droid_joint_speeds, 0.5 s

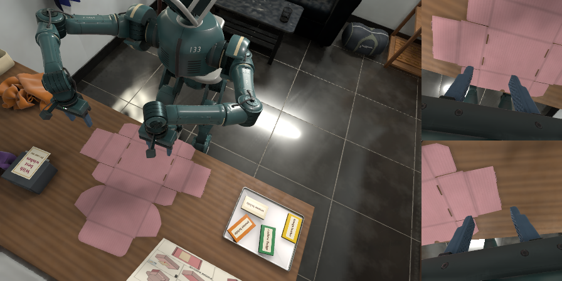R joints 111 46 -103 91 -75 93 -137, 496 -246 158, 0 0 -100, 1 -100 0, 60. L joints 103 21 -85 79 -80 101 -121, 508 84 191, 0 0 -100, 0 -100 0, 60. Torso joints 254. Base. Camera 850 302 974, -49 -7 -87, -33 94 11

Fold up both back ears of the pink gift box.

[-0.11, -0.30, 0.02, -0.36, -0.01, -0.04, -0.06, 0.75, -0.11, 0.20, -0.05, -0.06, -0.12, -0.08, -0.29, 0.75, 0.000, 0.000, 0.000, 0.000]
